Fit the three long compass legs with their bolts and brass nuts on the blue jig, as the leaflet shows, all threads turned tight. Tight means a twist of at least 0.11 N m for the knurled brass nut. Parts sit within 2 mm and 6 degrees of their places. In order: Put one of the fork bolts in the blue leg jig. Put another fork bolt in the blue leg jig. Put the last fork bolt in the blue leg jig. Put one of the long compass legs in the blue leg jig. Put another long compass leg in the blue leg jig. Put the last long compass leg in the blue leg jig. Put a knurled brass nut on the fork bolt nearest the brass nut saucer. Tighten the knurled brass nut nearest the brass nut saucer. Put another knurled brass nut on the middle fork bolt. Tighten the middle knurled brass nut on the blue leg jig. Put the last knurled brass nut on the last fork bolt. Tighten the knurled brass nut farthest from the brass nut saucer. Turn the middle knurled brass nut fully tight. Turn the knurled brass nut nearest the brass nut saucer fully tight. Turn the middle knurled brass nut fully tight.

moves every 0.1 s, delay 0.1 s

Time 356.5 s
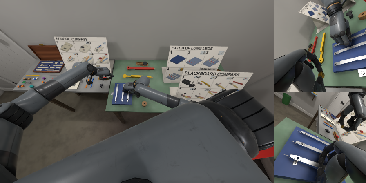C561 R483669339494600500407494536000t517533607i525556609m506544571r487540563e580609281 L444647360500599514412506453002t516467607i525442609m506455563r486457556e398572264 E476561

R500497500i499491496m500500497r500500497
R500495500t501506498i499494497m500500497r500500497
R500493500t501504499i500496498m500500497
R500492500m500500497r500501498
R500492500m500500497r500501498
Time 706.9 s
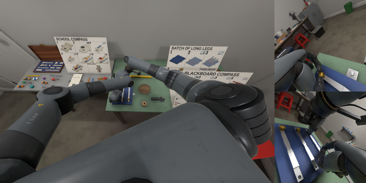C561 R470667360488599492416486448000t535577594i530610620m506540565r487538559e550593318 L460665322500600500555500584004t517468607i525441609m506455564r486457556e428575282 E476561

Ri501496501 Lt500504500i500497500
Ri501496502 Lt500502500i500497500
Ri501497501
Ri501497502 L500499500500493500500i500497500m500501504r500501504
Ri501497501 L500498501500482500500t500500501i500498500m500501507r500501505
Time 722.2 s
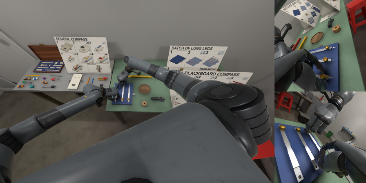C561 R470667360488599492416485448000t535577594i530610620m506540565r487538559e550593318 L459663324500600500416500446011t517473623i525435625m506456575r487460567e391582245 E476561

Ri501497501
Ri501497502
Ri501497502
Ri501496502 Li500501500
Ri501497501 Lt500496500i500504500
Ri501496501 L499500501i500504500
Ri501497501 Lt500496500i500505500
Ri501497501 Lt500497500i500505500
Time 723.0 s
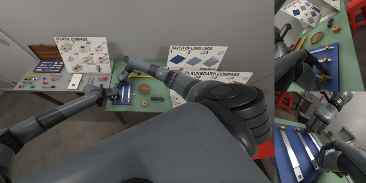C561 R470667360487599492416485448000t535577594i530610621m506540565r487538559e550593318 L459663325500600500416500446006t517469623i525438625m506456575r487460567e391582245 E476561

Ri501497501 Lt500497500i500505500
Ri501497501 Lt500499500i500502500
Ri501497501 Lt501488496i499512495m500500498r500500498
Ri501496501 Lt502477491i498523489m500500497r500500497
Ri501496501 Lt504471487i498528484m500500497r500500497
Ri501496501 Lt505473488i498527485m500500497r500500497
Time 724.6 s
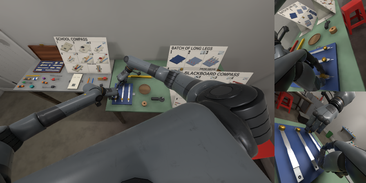C561 R469667360487599492416485448000t535577594i530610620m506540565r487538559e550593318 L459663324500600500411500455000t515466623i524443624m506456564r487458557e391580248 E476561

Ri501497502 L500500501500505500500
Ri501497502
Ri501496502
Ri501497501 Lm500499499r500499499
Ri501496501
Ri501497501 L500500501500501500500
Ri501497501 L500500501500503500500
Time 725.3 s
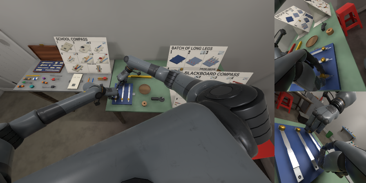C561 R470666360487599492416485448000t535577594i530610621m506540565r487538559e550593318 L459663325500600500408500460000t515466623i524443624m506455563r486457556e391579249 E476561

Ri501497501 L500500501500505500500
Ri501497501 L500500501500507500500
Ri501497501 L500500501500507500500e501495507
Ri501497501 L500500501500506500500
Ri501497501
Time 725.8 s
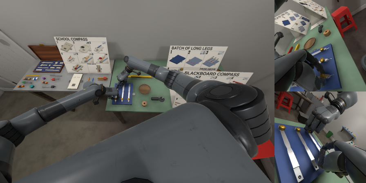C561 R469667360487599492416485448000t535577594i530610621m506540565r487538559e550593318 L460663325500600501405500469000t516466623i524443624m506455563r486457556e392578252 E476561

Ri501497501
Ri501497501 Lt508472488
Ri501497501
Ri501497501
Ri501496501 L500500500499502500500
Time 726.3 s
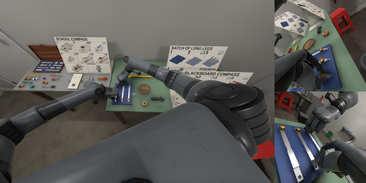C561 R470667360487599492416485448000t535577594i530610620m506540565r487538559e550593318 L460663325500600501404500471001t516466623i524443624m506455563r486457556e392578252 E476561

Ri501496501 L500500500499504500500
Ri501496501 L500500500500505500500
Ri501496502 L500500500500506500500
Ri501495502 L500500500500506500500
Ri501496502 L500500500500505500500
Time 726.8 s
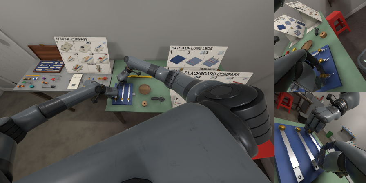C561 R469667360487599492416485448000t535577594i530610620m506540565r487538559e550593318 L460663325500600500402500479001t517466623i524443624m506455563r486457556e393577253 E476561

Ri501496502 L500500500500504500500
Ri501496502
Ri501496501
Ri501496501
Ri501496501
Ri501496501 L500500500500501500500
Ri501496502 L500500500500503500500
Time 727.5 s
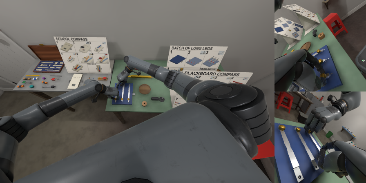C561 R469667359487599492416485448000t535577594i530610620m506540565r487538559e550593318 L460663325500600501401500484001t517466623i524443624m506455563r486457556e394578254 E476561

Ri501496502 L500500500499505500500
Ri501496502 L500500500499507500500
Ri501496501 L500500500500507500500
Ri501496501 L500500500500505500500
Ri501496501 L500500500500503500500
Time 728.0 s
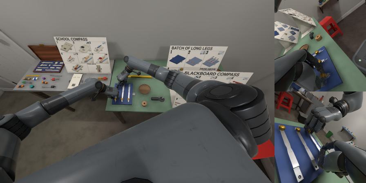C561 R469667359487599492416485448000t535577594i530610621m506540565r487538559e550593318 L460663325500600500400500493001t517466623i524443624m506455563r486457556e395578256 E476561

Ri501496502
Ri501496502
Ri501496502
Ri501496501
Ri501496501 L500500500500502500500
Ri501496501 L500500500500504500500
Ri501496501 L500500500500505500500
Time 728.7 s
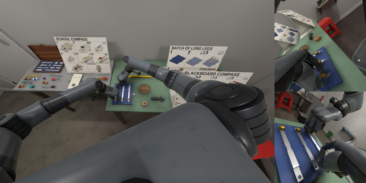C561 R469667360487599492416485448000t535577594i530610620m506540565r487538559e550593318 L460663325500600500400500497001t518466623i524443624m506455563r486457556e396578257 E476561

Ri501496501 L500500500500506500500
Ri501496502 L500500500500506500500
Ri501495502 L500500500500506500500
Ri501496502
Ri501496502 Lt505471487
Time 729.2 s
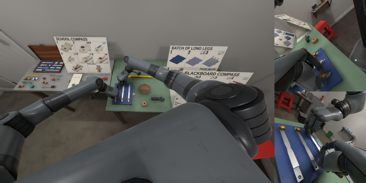C561 R469667359487599492416485448000t535577594i530610621m506540565r487538559e550593318 L460663325501600501400501507001t518466623i524443624m506455563r486457556e397578258 E476561

Ri501496502
Ri501496501
Ri501497501
Ri501496501 L500500500500502501500
Ri501496501 L500500500500504501500
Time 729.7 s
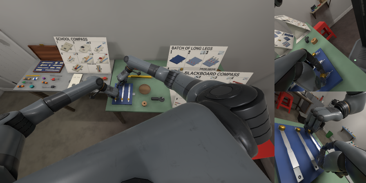C561 R469667360487599492416485448000t535577594i530610621m506540565r487538559e550593318 L460663325501600500400501507001t517466623i524443624m506455563r486457556e397578258 E476561

Ri501496501 L500500500500506500500
Ri501496501 L500500500500506500500
Ri501496502 L500500500499506500500
Ri501496502 L500500500499505500500
Ri501496502 L500500500500504500500
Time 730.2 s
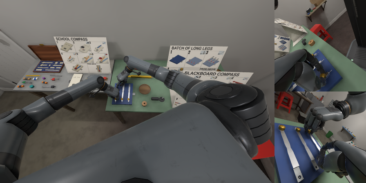C561 R469667360487599492416485448000t535577594i530610620m506540565r487538559e550593318 L460663324500600500401500516001t517466623i524443624m506455563r486457556e399578260 E476561

Ri501496502
Ri501496501
Ri501496501
Ri501496501 Lt505475490i498525487
Ri501496501 Lt502488496i499512495
Ri501496502 Lt500501500i500499500
Ri501496502
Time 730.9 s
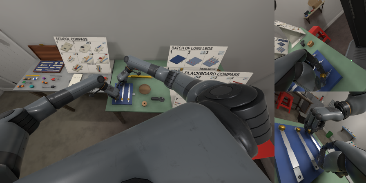C561 R469667359487599492416485448000t535577594i530610620m506540565r487538559e550593318 L460663324500600500402500520002t517467623i524442625m506455563r486457556e399578261 E476561

Ri501496502 Lt500501500i500499500
Ri501496501 Lt500501500i500499500
Ri501496501 Lt500503500i500497500
Ri501496501 Lt500504500i500496500
Ri501496501 Lt500503500m500500501r500500501
Ri501496502 Lm500501505r500501505
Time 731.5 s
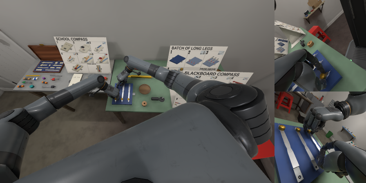C561 R469667360487599492416485448000t535577594i530610620m506540565r487538559e550593318 L460663324500600500402500520009t516472623i525437625m506455563r486457556e399578261 E476561

Ri501496502 Li500499500m500502507
Ri501496502 L500500500500493500500i500499500m500501508r500501505
Ri501496501 L499500500500484500500m500500506r500501505e490497490
Ri501496501 L498500500500474500500m500500504r500501505
Ri501496501 L498501501500465500500
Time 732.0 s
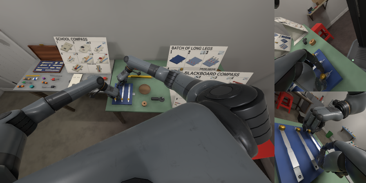C561 R469667359487599492416485448000t535577594i530610621m506540565r487538559e550593318 L460663324500600500400500509010t516472623i525436625m506456572r487459563e397578259 E476561

Ri501496502 L498501500501460500500m500500501
Ri501496502 L499500500501459500500
Ri501496502 L500499500501465499500
Ri501496501 L500499500501473499500
Ri501496501 L499500500501483500500
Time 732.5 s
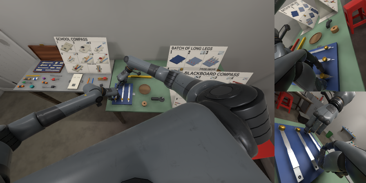C561 R469667360487599492416485448000t535577594i530610621m506540565r487538559e550593318 L459663324500600500420500440010t516472623i525436625m506456574r487459566e391582243 E476561

Ri501496501
Ri501496501
Ri501496501 L500500501500499500500
Ri501496502
Ri501495502 L500500500500500500500
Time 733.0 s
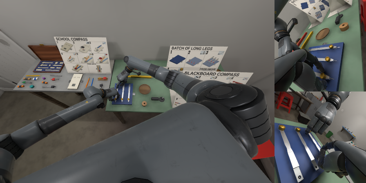C561 R469667359487599492416485448000t535577594i530610620m506540565r487538559e550593318 L459663324500600500427500432010t516472623i525436625m506456574r487459566e391584240 E476561

Ri501496502
Ri501496502 L501501501e504509495
Ri501496501 Le510520487
Ri501496501 L500501499e515527482
Ri501496501 Le519528480
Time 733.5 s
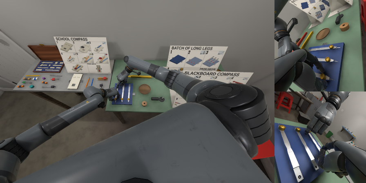C561 R469667359487599492416485448000t535577594i530610620m506540565r487538559e550593318 L459663325500600500427500432010t516472623i525436625m506456574r487459566e395591236 E476561

Ri501496502 Le522528481
Ri501496502 Le525528483
Ri501496502 L500501500e528527484
Ri501496501 Le521518490
Ri501496501
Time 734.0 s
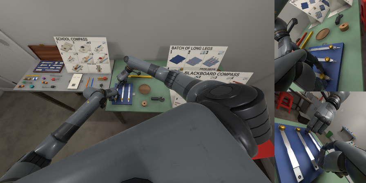C561 R469667360487599492416485448000t535577594i530610621m506540565r487538559e550593318 L459663324500600500427501432010t516472623i525436625m506456574r487459566e407605227 E476561

Ri501496501
Ri501496501
Ri501496501
Ri501496502 Lt501498500i500502500
Ri501495502 Lt501496500i500505500
Ri501496502 L500499501
Ri501496502 Lt500497500i500505500
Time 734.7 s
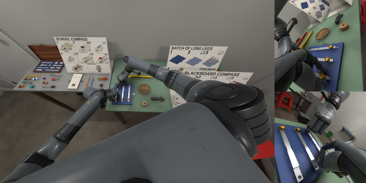C561 R469667360487599492416485448000t535577594i530610621m506540565r487538559e550593318 L459663325500600500427500432006t517470623i525439625m506456574r487459566e407605227 E476561

Ri501496502 L500500501t500497500i500505500
Ri501496501 Lt500502500i500503500
Ri501497501 L500500501500501500500t501490497i499510496m500500499r500500499
Ri501496501 L500500500500506500500t502479492i498520490m500500497r500500497
Ri501496501 L499501500500510500500t502477492i498520490
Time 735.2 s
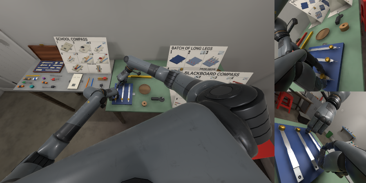C561 R469667360487599492416485448000t535577594i530610621m506540565r487538559e550593318 L459662325500600501426500433002t517468623i524443625m506456574r487459566e407604228 E476561

Ri501496501 L499500501500514500500t503480493i498518491m500500497r500500497
Ri501496501 L500500501499516500500t504477492i498522490m500500497r500500497
Ri501496502 L500500501499515500500t505475490i498525487m500500497
Ri501496502 L500500500500513500500t506472488i498527485m500500497r500500497
Ri501496502 L500500500500508500500m500500497
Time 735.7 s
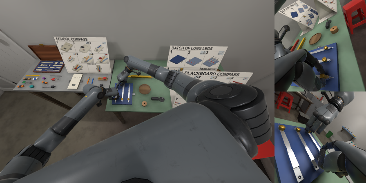C561 R469667360487599492416485448000t535577594i530610620m506540565r487538559e550593318 L460663325500600500412500452000t516467623i524443624m506456569r487459561e404601234 E476561

Ri501496501 Lm500500497r500499497
Ri501496501 Lm500500497
Ri501496501
Ri501496502 L500500501500501500500m500499498r500499498
Ri501496502 L500500501500507500500
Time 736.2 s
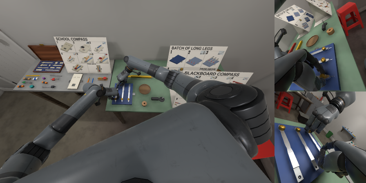C561 R469667360487599492416485448000t535577594i530610620m506540565r487538559e550593318 L460663325500600500409500458000t515466623i524444624m506456565r487458558e403600236 E476561

Ri501496502 L500500500500513500500
Ri501496501 L500500500500517500500
Ri501496501 L500500500499519500500
Ri501496501 L500500500499518500500
Ri501496501 L499500500500516500500
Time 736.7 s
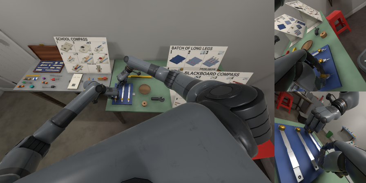C561 R469667360487599492416485448000t535577594i530610620m506540565r487538559e550593318 L460663325500600500401500484000t516466623i524444624m506455563r486457556e404596244 E476561

Ri501496502 L499500500500510500500
Ri501496502
Ri501495502
Ri501495501
Ri501495501
Ri501496501 L499500501500502500500
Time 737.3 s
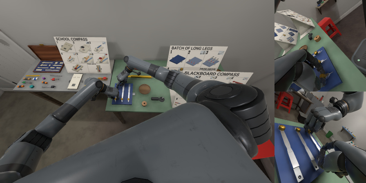C561 R469667359487599492416485448000t535577594i530610620m506540565r487538559e550593318 L460663324500600500400500495000t516466623i524443624m506455563r486457556e404596246 E476561

Ri501495502 L499500501500504500500
Ri501495502 L499500500500506500500
Ri501495502 L499500500500507500500
Ri501496502 L499500500500506500500
Ri501496502 L499500500500505501500
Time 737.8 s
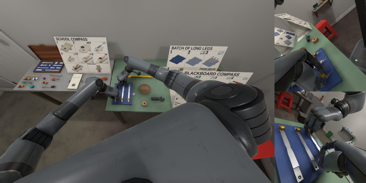C561 R469667359487599492416485448000t535577594i530610620m506540565r487538559e550593318 L460663325501600501400501504001t516466623i524443624m506455563r486457556e404595248 E476561

Ri501495502
Ri501495502
Ri501495502
Ri501495502
Ri501496501 L499500500500501500500
Ri501496501 L499500500499503500500
Ri501496501 L499500500499504500500
